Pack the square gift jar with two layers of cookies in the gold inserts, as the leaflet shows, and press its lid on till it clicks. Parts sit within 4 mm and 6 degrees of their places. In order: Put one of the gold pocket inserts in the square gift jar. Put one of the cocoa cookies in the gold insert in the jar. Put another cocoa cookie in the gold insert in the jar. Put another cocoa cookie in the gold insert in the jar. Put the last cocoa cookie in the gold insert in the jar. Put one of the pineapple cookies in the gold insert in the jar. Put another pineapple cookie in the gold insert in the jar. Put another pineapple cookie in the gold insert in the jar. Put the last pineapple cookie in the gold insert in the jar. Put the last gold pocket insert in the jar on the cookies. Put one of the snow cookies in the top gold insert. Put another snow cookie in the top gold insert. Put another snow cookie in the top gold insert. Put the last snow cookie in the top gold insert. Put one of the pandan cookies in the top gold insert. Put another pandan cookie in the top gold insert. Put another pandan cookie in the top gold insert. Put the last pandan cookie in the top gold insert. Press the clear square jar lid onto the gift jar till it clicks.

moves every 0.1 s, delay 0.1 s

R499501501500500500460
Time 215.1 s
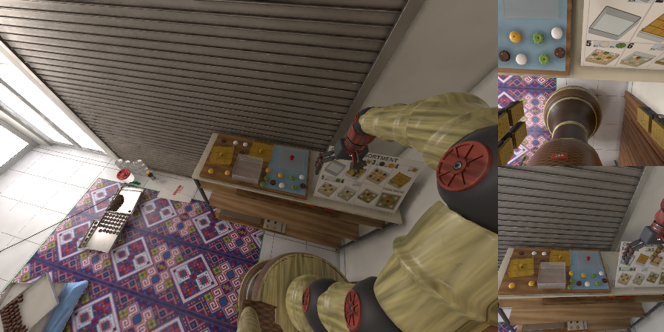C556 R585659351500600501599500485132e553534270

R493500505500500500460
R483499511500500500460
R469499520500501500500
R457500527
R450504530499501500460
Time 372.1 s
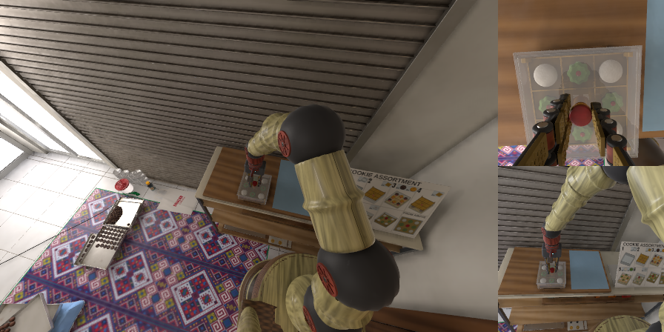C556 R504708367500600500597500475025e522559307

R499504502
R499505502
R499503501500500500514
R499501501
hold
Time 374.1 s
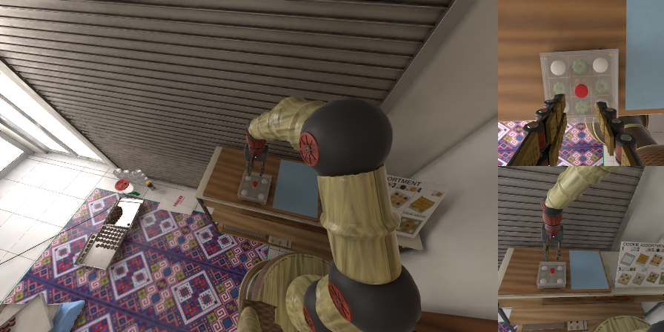C556 R504682367500600500597500475040e527547294

hold
hold
hold
hold
hold
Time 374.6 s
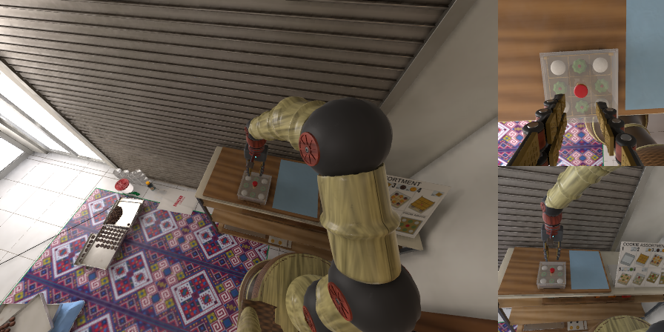C556 R504682367500600500597500475040e527547294

hold
hold
hold
hold
hold
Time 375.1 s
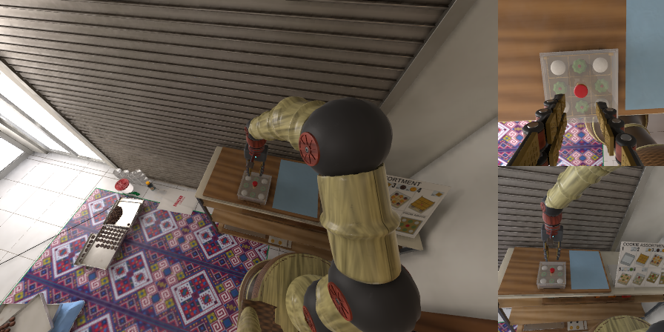C556 R504682367500600500597500475040e527547294

done
